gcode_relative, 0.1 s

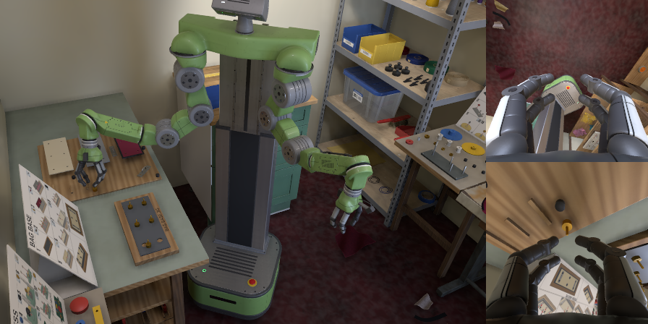R 336 -538 889, 34 6 -94, -18 98 0, 24, tips 18 -20 147, 18 20 146, -18 20 147, -18 -20 147. L 326 471 945, 0 0 -100, 85 -52 0, 40, tips 18 28 147, 18 -28 146, -18 -28 146, -18 28 146. Base. Camera 1493 362 2031, -78 -18 -60, -26 97 4

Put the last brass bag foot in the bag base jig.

T1 G91 G1 X0.0 Y0.4 Z-2.8
T2 G91 G1 X0.0 Y0.0 Z0.0 A0.0 B0.0 C0.0 S39.7
